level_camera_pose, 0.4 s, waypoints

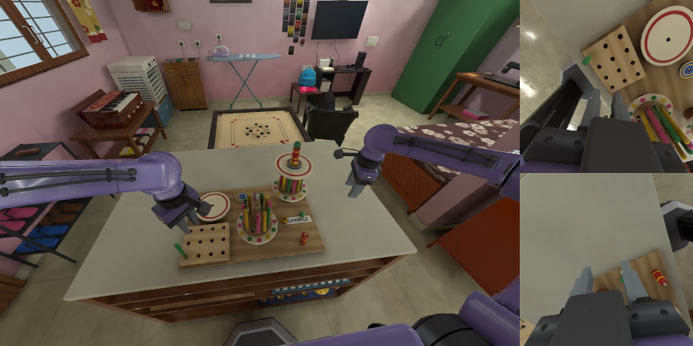R 332 478 407, -1 100 0, -20 0 -98, 48. L -199 447 247, 0 100 0, 56 0 83, 21. Base. Camera 660, 0 70 71, 100 0 0
R583619352499600500480500402048 L450612312500600500556500583021 B500500500

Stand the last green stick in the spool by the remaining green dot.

R583619352500600500480500402048 L436629306500600500540500592021
